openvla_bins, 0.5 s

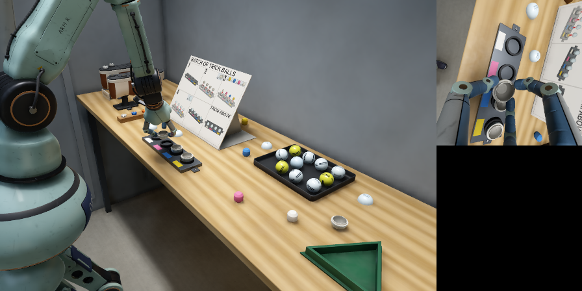R -199 -54 1195, 4 54 84, 90 -39 21, 35, tips 0 -29 146, 15 9 142, -25 17 146. Base. Camera 585, 0 -89 -46

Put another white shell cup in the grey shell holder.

130 128 149 128 128 128 36 128 128 128 128 128 128 127 127 128 128 128 128
